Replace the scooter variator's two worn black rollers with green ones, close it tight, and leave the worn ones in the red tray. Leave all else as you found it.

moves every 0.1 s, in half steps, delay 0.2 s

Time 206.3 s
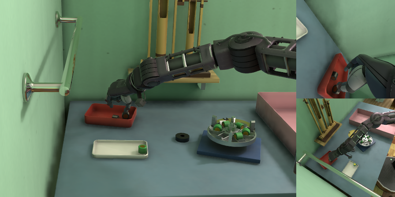C521 R483626558502591541406487533021t513516605i512563605m505536562r492534556l482533550e567567521

R541508423446548523500e546496530
R544510421447550529500e558504531
R546510420449552535500
R548512419452552540500
R547516417459550543500
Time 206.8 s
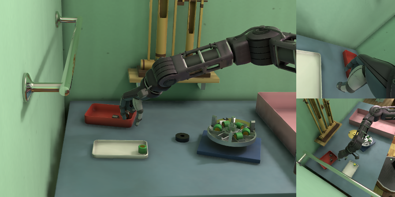C521 R493628537487599497432493573021t513516605i512563605m505536562r492534556l482533550e580567528

R543514422466548543500
R536510434473542539500
R526506452481532529500e527538501
R515504469489520519500
R506502484
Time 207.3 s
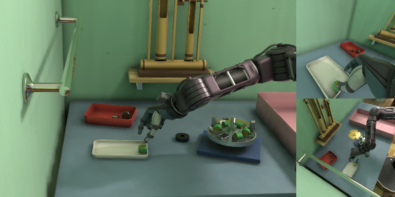C521 R502630520450585483467499594021t513516605i512563605m505536562r492534556l482533550e593580531

hold
R499500498500500500500
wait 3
R498512497
R495524496
R494530494
